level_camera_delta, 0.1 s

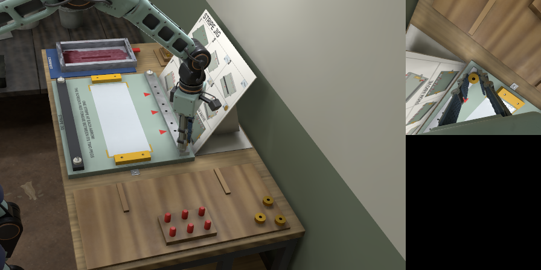R 50 879 1048, 1 100 1, -33 1 -94, 26. Base. Camera 943, 7 63 77, 99 -12 0

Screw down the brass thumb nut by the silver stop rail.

R500500501500555500474 B500500500
